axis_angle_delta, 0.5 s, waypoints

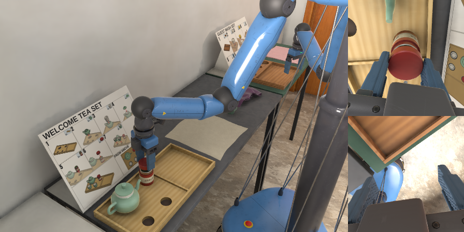R 401 -361 121, 4 -2 -100, 0 -100 2, 94. L 124 699 110, 0 0 -100, 98 18 0, 50. Base. Camera -683 1070 863, 72 -44 -54, -51 -86 1

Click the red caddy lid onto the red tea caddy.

right position: 0.0 0.0 0.0
left position: 0.0 0.0 -1.2; rotation: -0.90 -0.26 -0.34 0.2; gripper: 4.2
base: -0.1 0.0 0.0
